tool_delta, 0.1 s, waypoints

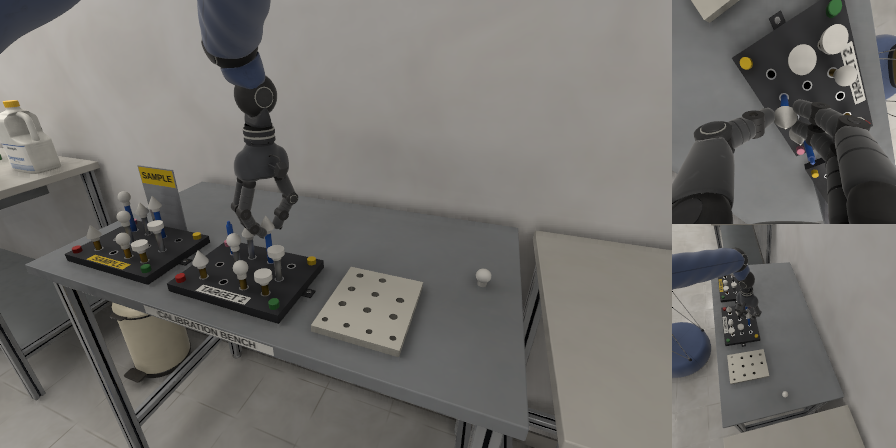R -156 345 692, -3 100 2, -82 -2 -58, 22, tips 0 -23 176, 15 21 178, -15 21 178. Base. Camera 462, -1 45 89, 100 2 0

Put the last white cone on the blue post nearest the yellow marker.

R500500500500500500505t500497500i500502500m500503500 B500500500
